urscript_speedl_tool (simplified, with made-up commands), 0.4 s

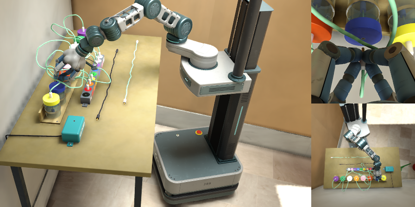R -382 893 1326, -63 77 -8, -46 -46 -76, 13, tips 0 -14 155, 10 0 154, 0 18 157, -18 0 157. Base. Camera 1049, 4 61 79, 100 -6 0

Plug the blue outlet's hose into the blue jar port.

speedl(in_tool([0.014, -0.014, 0.023, -0.03, -0.03, -0.02]), a=5)
rq_move(255)
set_thumb([0.000, 0.003, 0.001])
set_index([0.000, 0.000, 0.000])
set_middle([0.000, 0.000, 0.000])
set_ring([0.003, 0.000, 0.001])
set_base([0.000, 0.000, 0.000])
